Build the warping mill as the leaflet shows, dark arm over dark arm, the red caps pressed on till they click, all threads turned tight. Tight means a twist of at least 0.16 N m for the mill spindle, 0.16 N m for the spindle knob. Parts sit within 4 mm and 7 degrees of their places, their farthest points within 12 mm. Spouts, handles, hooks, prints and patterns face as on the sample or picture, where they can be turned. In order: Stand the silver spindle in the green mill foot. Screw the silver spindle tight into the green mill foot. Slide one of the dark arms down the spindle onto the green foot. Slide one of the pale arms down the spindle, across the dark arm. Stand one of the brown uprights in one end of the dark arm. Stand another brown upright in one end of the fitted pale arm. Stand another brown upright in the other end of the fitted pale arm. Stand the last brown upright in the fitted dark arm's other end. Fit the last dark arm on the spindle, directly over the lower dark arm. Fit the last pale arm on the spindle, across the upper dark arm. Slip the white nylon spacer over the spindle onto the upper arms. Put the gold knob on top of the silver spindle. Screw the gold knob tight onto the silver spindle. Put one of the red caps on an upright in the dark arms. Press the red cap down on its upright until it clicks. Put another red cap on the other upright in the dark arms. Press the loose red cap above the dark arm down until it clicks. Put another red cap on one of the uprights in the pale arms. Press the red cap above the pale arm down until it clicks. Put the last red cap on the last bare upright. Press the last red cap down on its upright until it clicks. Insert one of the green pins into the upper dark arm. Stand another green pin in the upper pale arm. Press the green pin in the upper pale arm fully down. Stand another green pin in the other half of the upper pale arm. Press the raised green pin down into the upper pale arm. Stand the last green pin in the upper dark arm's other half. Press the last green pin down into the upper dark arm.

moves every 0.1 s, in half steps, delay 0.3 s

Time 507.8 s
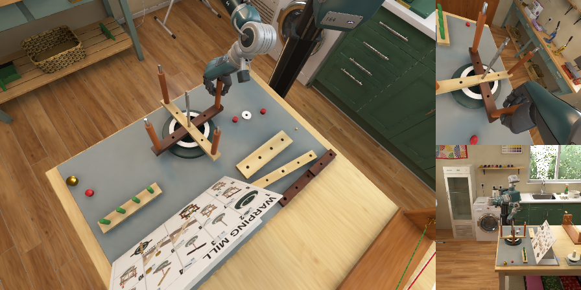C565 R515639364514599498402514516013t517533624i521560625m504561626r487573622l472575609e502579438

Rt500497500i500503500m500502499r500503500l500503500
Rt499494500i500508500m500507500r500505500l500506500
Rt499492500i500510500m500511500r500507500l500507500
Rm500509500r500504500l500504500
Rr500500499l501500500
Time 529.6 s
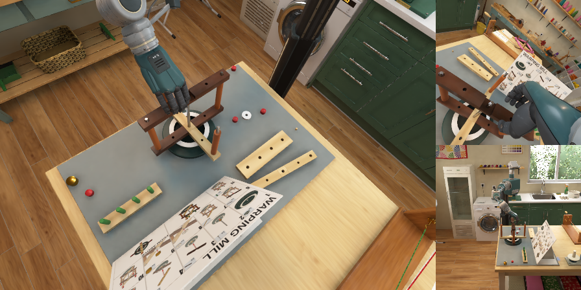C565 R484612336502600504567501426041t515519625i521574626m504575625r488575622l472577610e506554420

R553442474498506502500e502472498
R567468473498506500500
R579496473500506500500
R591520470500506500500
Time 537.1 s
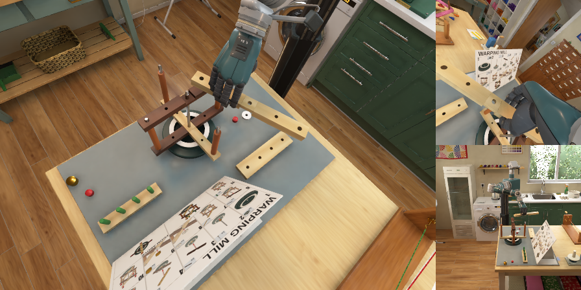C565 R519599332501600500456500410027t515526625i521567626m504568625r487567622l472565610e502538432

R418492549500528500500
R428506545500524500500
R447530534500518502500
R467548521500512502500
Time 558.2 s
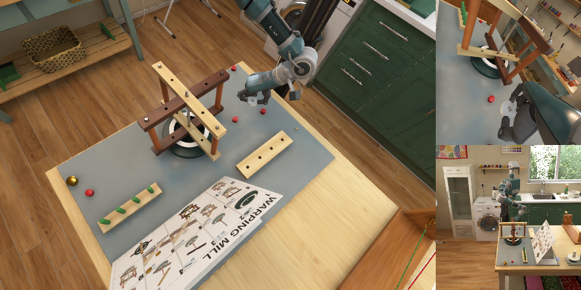C565 R547652368500600500401500510019t517523607i517569607m506545562r490543556l478542551e515564408

R492392498500502500500e483454523
R478398491
R459406484502504500500
R439424474e485454533
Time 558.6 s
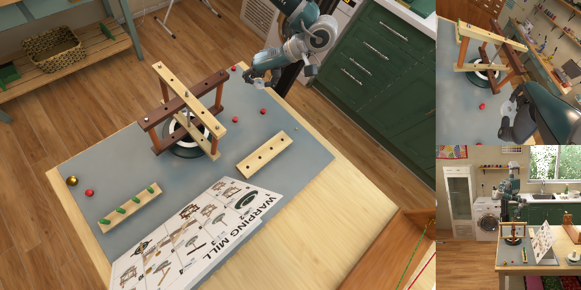C565 R546628367500600499401500511019t517523607i517569607m506545562r490543556l478542551e511554412

R421444467e483462537
R411466463500502502500e485484533
R404486462500504502500e489496524
R404500460
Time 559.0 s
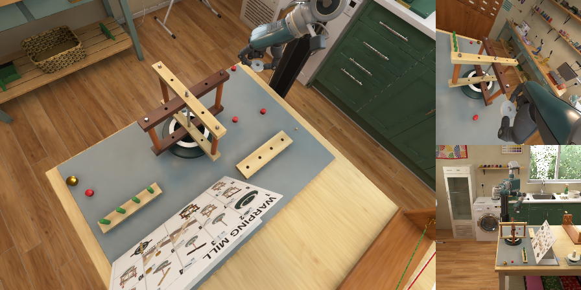C565 R537608364500600500401500514019t517523607i517569607m506545562r490543556l478542551e507544419

R402506460498502502500
R404508460498502502500
R408510461498502502500
R423516467498502502500
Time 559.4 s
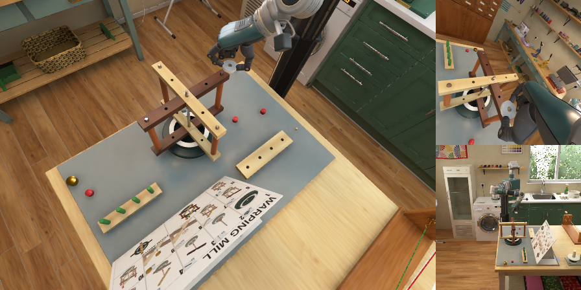C565 R516604355500600501401500515019t517523607i517569607m506545562r490543556l478542551e505542424

R443526476e507502482
R467534485498502502500e506508488
R488536494e504522488
R498530500
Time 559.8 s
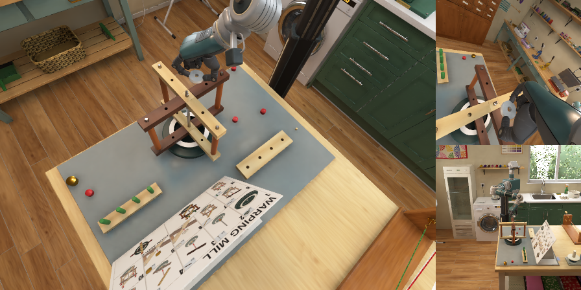C565 R496606346500600501401500517019t517523607i517569607m506545562r490543556l478542551e505544423

R502514502
hold
hold
hold
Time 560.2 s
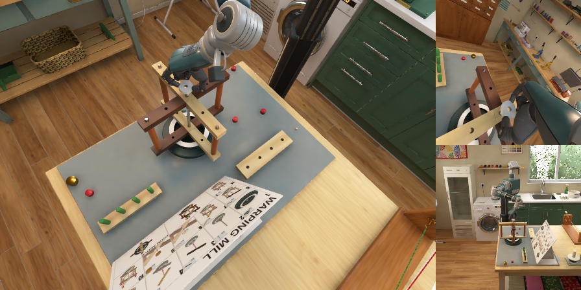C565 R491614344499600500402499518019t517523607i517569607m506545562r490543556l478542551e506547421

hold
R504500502
R506502502502498498500
R506504502
R504504502500500500500
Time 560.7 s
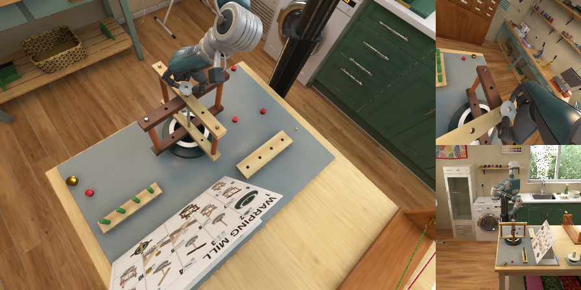C565 R491614344499600500402499518019t517523607i517569607m506545562r490543556l478542551e506547421

R502506502
R502508502
R502508502
R502508502
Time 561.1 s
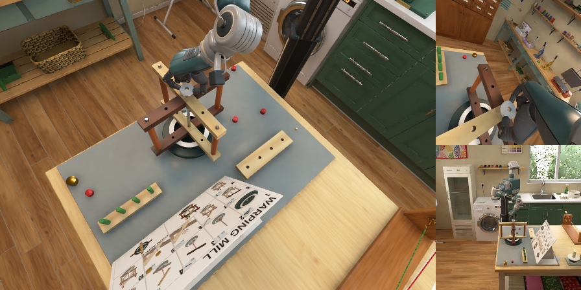C565 R491615344500600501402500517019t517523607i517569607m506545562r490543556l478542551e506547420

R504510504
R504510504
R502508502
R502506502
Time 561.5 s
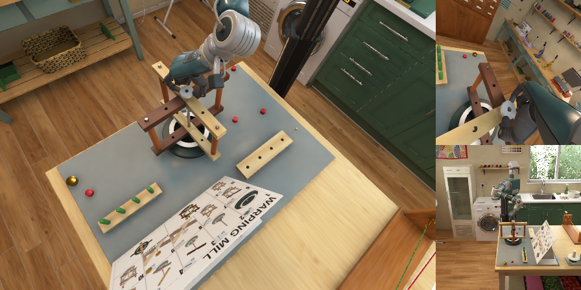C565 R491618344500600500402500517019t517523607i517569607m506545562r490543556l478542551e506548420

R502506502
R502504504
R502502504
hold
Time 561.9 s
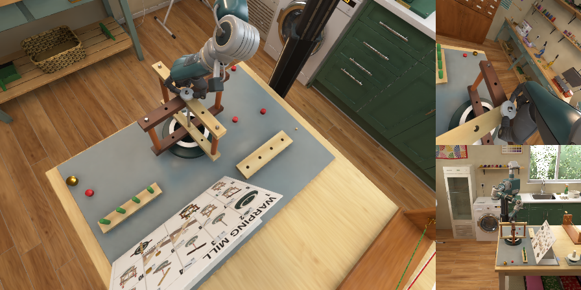C565 R491620344500600501402500517019t517523607i517569607m506545562r490543556l478542551e506549420

R504498502
hold
hold
hold
hold
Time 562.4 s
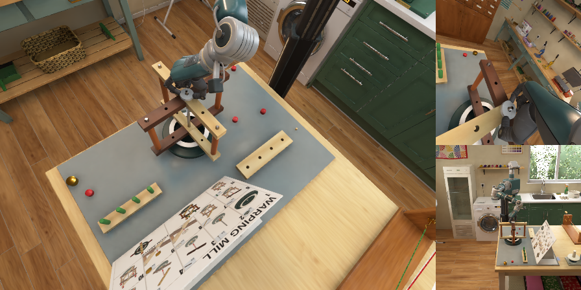C565 R491621344500600500402500517019t517523607i517569607m506545562r490543556l478542551e506549420

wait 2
Rt499502499i500497499
Rt501500500i500499500
Rt500499500i500501500
Rt500498500i500502500
Rt499497500i500502500
Rt499497500i500503500
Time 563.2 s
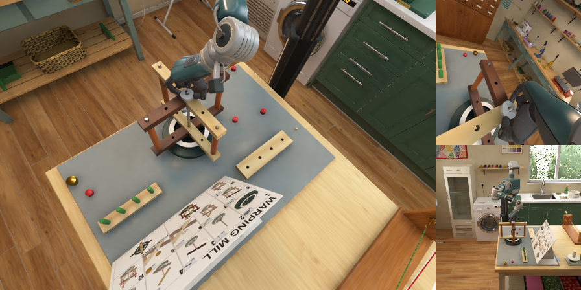C565 R491621344500600500402500517020t518523607i517570608m506545562r490543556l478542551e506549420

Rt499493502i499508501m500499504r500498504l500498503
Rt499494501m500498507l500499503
Rt499496501i499505501m500499508r500498507l501498506
Rm500500507l501499503
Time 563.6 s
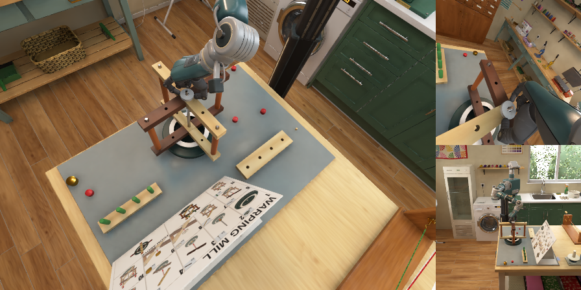C565 R491621344500600500402500517025t517519607i517573608m506545562r490543556l478542551e506549420

Rm500500505
Rr500500502l500500502
Rr500500502
Rr500500502
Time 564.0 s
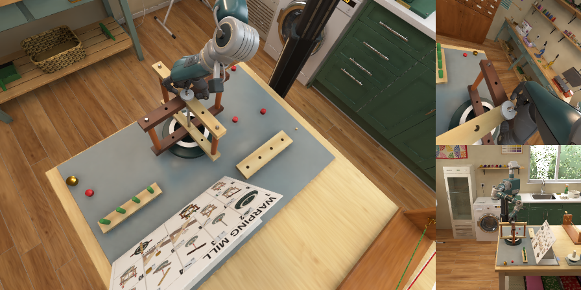C565 R491621344500600500402500517032t516514608i516579609m506544572r490541563l478540556e506549420

Rr500500502l500500502
R504492504
R504480504t499500500
R502464502l501499501
R502450502
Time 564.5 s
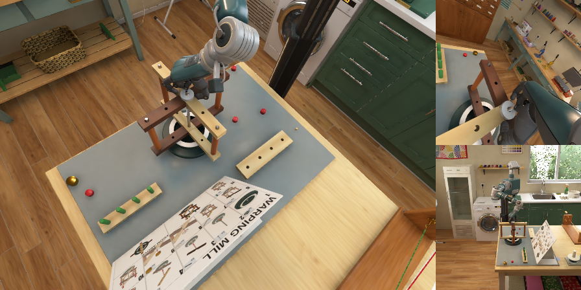C565 R491621344500600501402500517032t516514608i516579609m506543574r490540566l478540559e506549420

R504448502t501500500
R504458502t501500500
R502476502
R502490502e502494496
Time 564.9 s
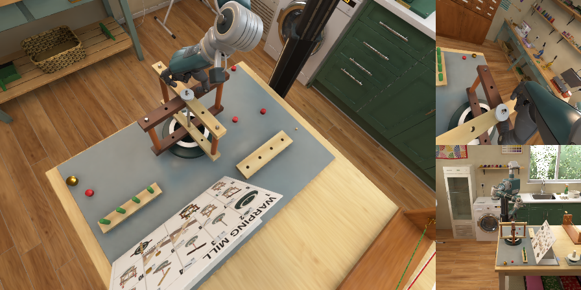C565 R491612344500600500402500517032t515514608i516579609m506543574r490540566l479539560e506547421

Re502490498
hold
hold
hold
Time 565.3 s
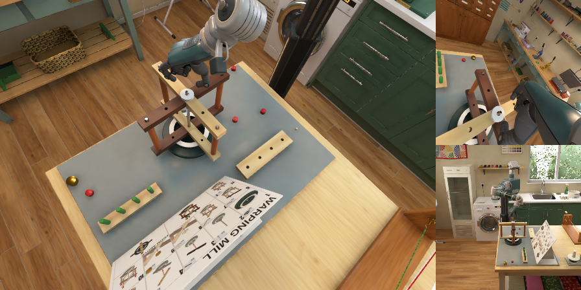C565 R491608344500600501402500517032t516514608i516579609m506543574r490540566l479539560e506545421

B498498501
B495494503
B489488506
B483481509
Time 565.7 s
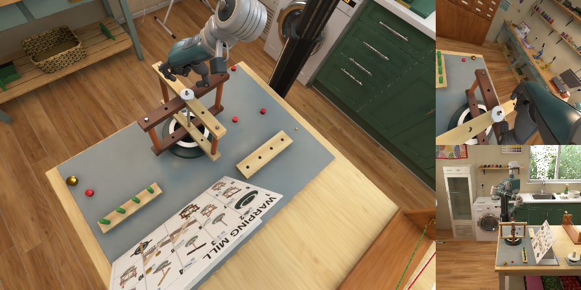C565 R491608344500600500402500517032t516514608i516579609m506543574r490540566l479539560e506544421

B478475512
R500496506 B474470515
B470465517
B466461520
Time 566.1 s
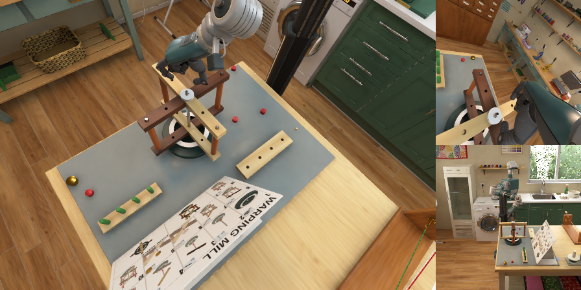C565 R489608347500600501401500515032t516514608i516579609m506543574r490540566l479539560e502545424

B464458521
B462456522
B461455522
B461454523
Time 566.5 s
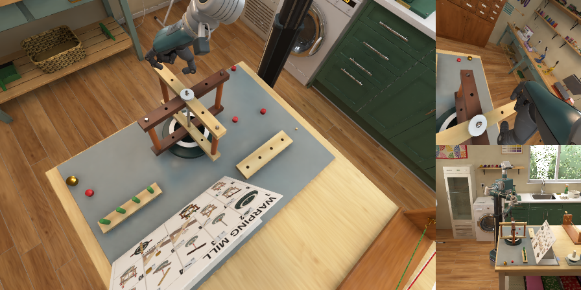C565 R481608354500600500400500510032t516514608i516579609m506543574r490540566l479539560e491544432

B462455523
B463456522
B464459521
B467462519
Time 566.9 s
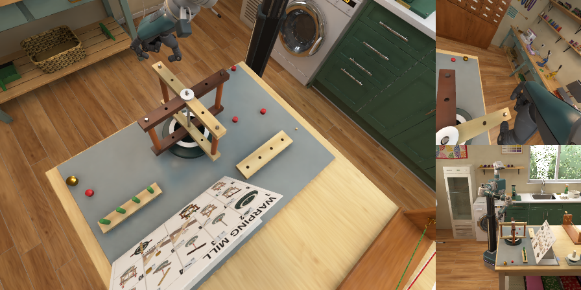C565 R470608364500600500400500503032t516514608i516579609m506543574r490540566l479539560e475544441

B470466517
R504498502 B474471515
B479476512
B484482509
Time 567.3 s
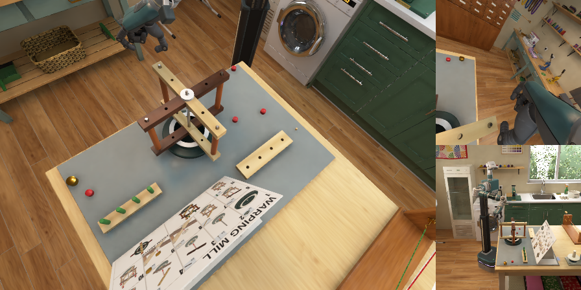C565 R461608371500600500400500497032t516514608i516579609m506543574r490540566l479539560e461544448

B490488506
B495494503
B499497501
B502496502
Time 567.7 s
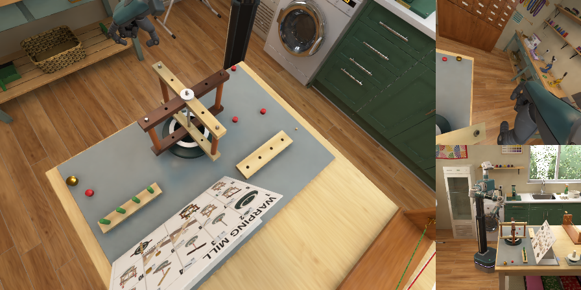C565 R455608374500600500400500493032t516514608i516579609m506543574r490540566l479539560e452544452

B503491504
B504485506
B505480507
B507476509
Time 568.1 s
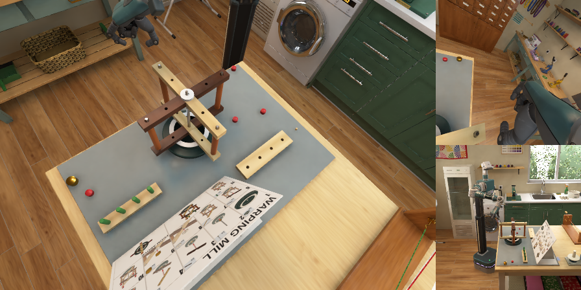C565 R455608374499600500400499493032t516514608i516579609m506543574r490540566l479539560e450544452

B508472511
B509469512
B509466513
B511463514
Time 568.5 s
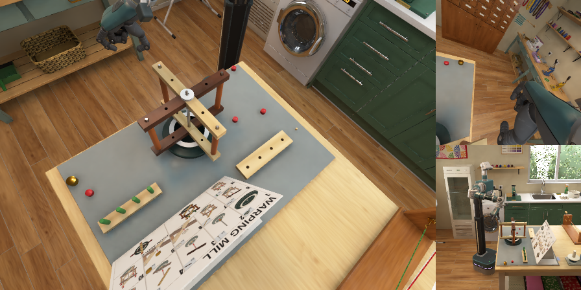C565 R449608367500600500400500490032t516514608i516579609m506543574r490540566l479539560e444545447

B512460516
B513458517
B513456517
B513454517
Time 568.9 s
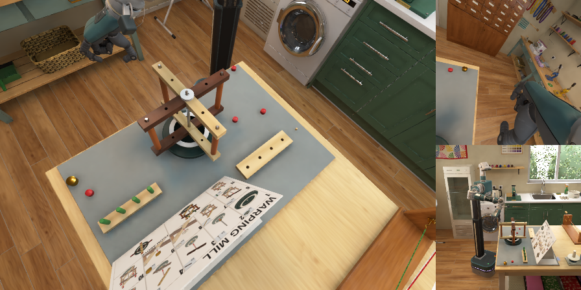C565 R442608356500600500401500486032t516514608i516579609m506543574r490540566l479539560e433545436

B513453518
B514453518
B514453518
B514454518
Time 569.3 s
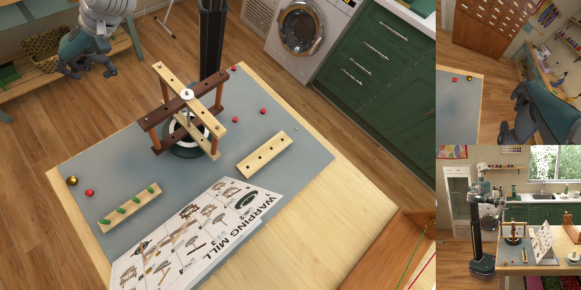C565 R433608342500600500402500481032t516514608i516579609m506543574r490540566l479539560e420545421

B514455518
B514456517
B513457517
B512460516
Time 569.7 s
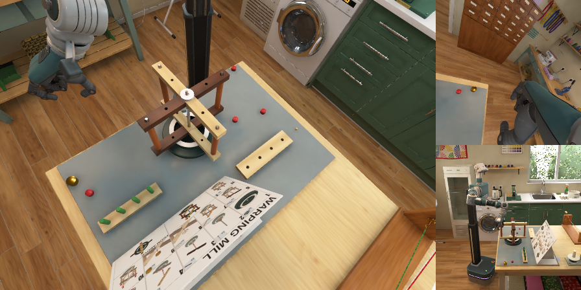C565 R424608326500600500403500476032t516514608i516579609m506543574r490540566l479539560e407544405

B511463515
B510466513
B509468512
B507472511
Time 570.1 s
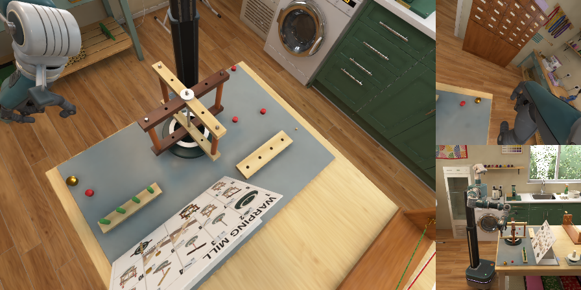C565 R417608311500600500404500471032t516514608i516579609m506543574r490540566l479539560e396544388

B506476509
B506481507
B505485506
B503489505
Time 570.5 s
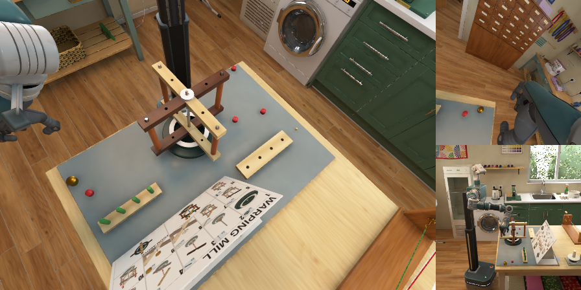C565 R412608300500600500405500467032t516514608i516579609m506543574r490540566l479539560e388544376

B501494503
hold
hold
hold
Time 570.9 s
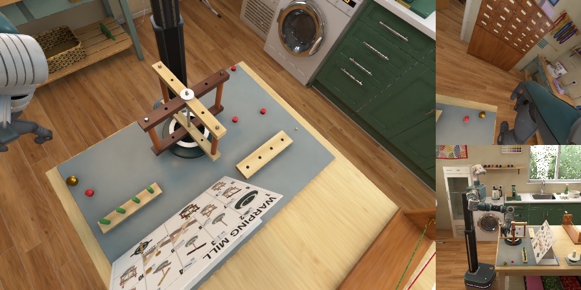C565 R411608295500600500406500466032t516514608i516579609m506543574r490540566l479539560e384544370

hold
hold
Ri500501501m500500501
Rt501497506i500505508m500500509r500499503
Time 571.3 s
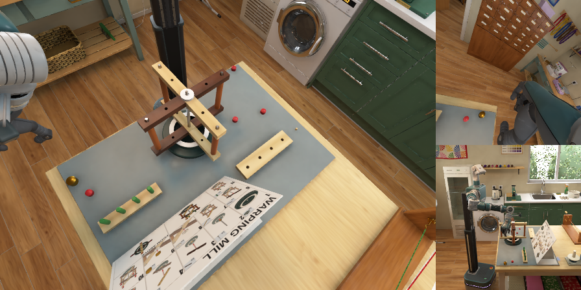C565 R411608296500600500406500466032t516514608i516579609m506543574r490540566l479539560e384544370

Rt502489513i501514515m499509530r499500521l501498510
Rt500480514i503521513m498537546r497521547l500505533
Rt498479508i505518506m498560539r497554551l495534547
Rt499485502i503508501m499553520r499558533l491563532
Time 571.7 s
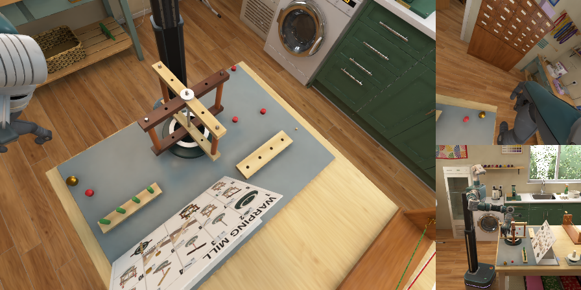C565 R411608296500600500406500466036t516513612i516583615m506543580r490540568l479538560e384545370

Rt499493500i502504500m500526503r500544509l492556509
Rt499497500i501502500m500510500r500521498l498530495
Rt499499500r500510498l501511494
Rm500503500l500507496
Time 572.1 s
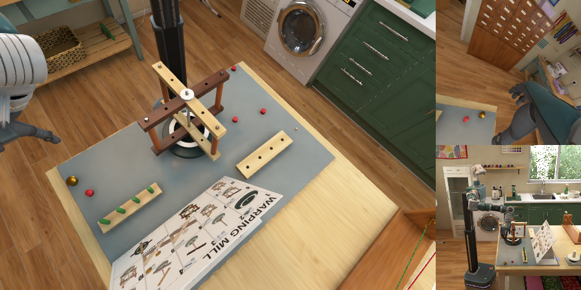C565 R411608296500600500406500466096t516490623i520604624m504601626r487592624l473584610e384544370

R502494504500498500500t500504501i500492501m500495499r500497500l500494503
R500486504500496500500t500510501i500488501m500488499r500490500l500489505
R498490504500488498500t500511501i500488501m500488500r500489500l500489504
R496510502500472498500t500513500i500489500m500487500r500489500l500489502
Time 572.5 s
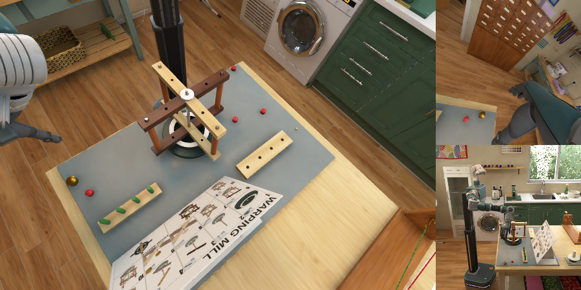C565 R411608296500600500406500466096t515488623i521606624m504606626r488606622l473601604e384544370

R492534502502458498500t500512500i500488500m500487500r500489500l500488500
R490554502502446496500t500512500i500489500m500488500r500489500l500495500
R488564502504438494500t500512500i500489500m500488500r500489500l500496500
R490566502504434496500t500509500i500496500m500498500r500492500l500501500
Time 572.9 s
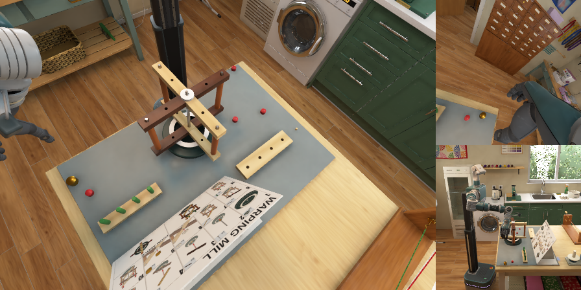C565 R410609295501600501412501452072t515503624i521589626m504590625r488593622l473585609e381545372

R490566500504432496500t500499500m500499500r500499500l500499500
R490566500504432496500t500501500i500498500m500498500r500497500l500499500e477510521
R490566500504434496500t501514498i500491499m500495499r500497500
R490566500506434498500t500501500i500499500m500499500r500499500
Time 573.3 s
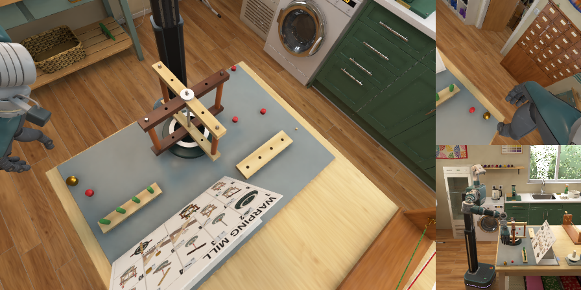C565 R408623296503600505444506418049t515515624i521578626m504580625r488580622l473580609e373549379

R490566500506434498500t500505500i500498500m500498500r500498500
R492562500504438498500t500495501i500503501m500500501
R492558502504442500500t500498500i500501500
R492554502504444502500
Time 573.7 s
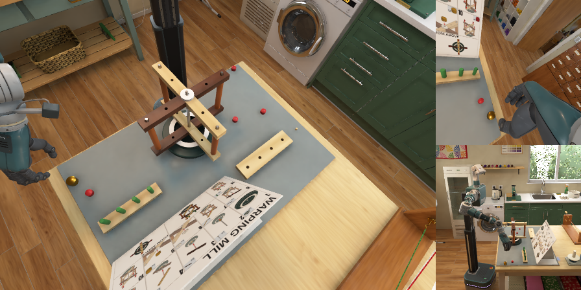C565 R405638295501599511491511401041t515520624i521574625m504577625r488579622l473579609e370552382

R492552500502444502500
R492554500502446502500
R494556502504448502500
R498554504502458502500
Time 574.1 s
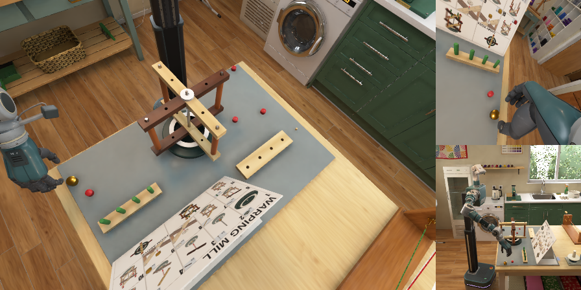C565 R403651295495599514533515407044t515517624i521576625m504577626r488577622l473579609e373556379

R500546506500476500500
R500530506
R502512506
hold
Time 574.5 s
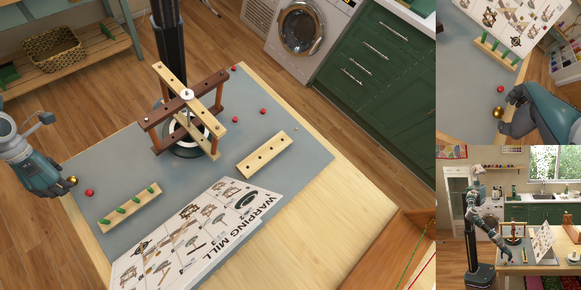C565 R401663294490598514561517423044t515517624i521576625m504577626r488577622l473579609e380567375

R502496504
hold
R502502504500498502500
R504514506
R504520506
